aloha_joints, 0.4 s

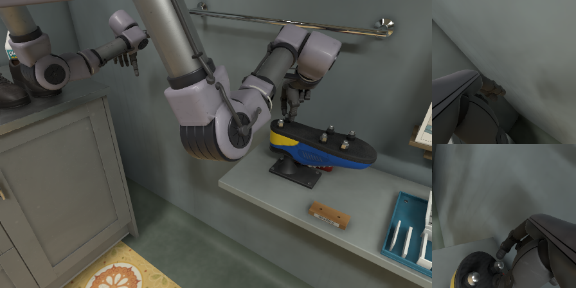R joints 3 19 107 40 -78 -32, 472 -298 953, 0 -1 -100, 77 64 0, 11, tips 12 28 124, 22 64 126, 5 45 64, -12 42 57, -28 40 51. L joints 4 2 97 -33 -79 66, 475 382 953, 10 3 -99, -43 -90 -7, 96, tips 15 12 123, 26 -105 124, 5 -106 125, -16 -106 122, -40 -102 103. Torso joints 594. Base. Camera -222 -573 1320, 66 51 -54, 61 -80 -1
[0.069, 0.041, 1.686, -0.578, -1.375, 1.155, 1.00, 0.015, 0.012, 0.123, 0.026, -0.105, 0.124, 0.005, -0.106, 0.125, -0.016, -0.106, 0.122, -0.040, -0.102, 0.103, 0.052, 0.340, 1.871, 0.700, -1.357, -0.565, 0.12, 0.012, 0.028, 0.124, 0.022, 0.064, 0.126, 0.005, 0.045, 0.064, -0.012, 0.042, 0.057, -0.028, 0.040, 0.051, 0.594, 0.000, 0.000, 0.000]

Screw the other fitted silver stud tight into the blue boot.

[0.068, 0.041, 1.686, -0.578, -1.375, 1.155, 1.00, 0.015, 0.012, 0.123, 0.026, -0.105, 0.124, 0.005, -0.106, 0.125, -0.016, -0.106, 0.122, -0.040, -0.102, 0.103, 0.029, 0.366, 1.968, 0.694, -1.359, -0.555, 0.29, 0.015, 0.017, 0.124, 0.023, 0.076, 0.126, 0.005, 0.043, 0.074, -0.011, 0.040, 0.066, -0.027, 0.037, 0.059, 0.594, 0.000, 0.000, 0.000]
